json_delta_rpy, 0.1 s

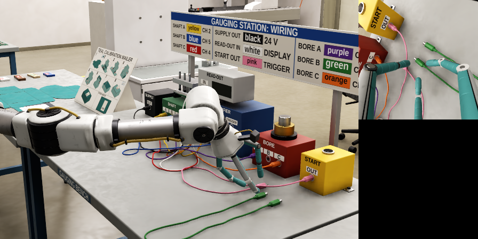R 772 -643 902, 57 12 -81, -80 -15 -59, 44, tips 0 -28 199, 24 14 199, -25 15 199. Base. Camera 98 -1719 1447, 38 88 -28, 92 -40 -1

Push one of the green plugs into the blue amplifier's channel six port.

{}
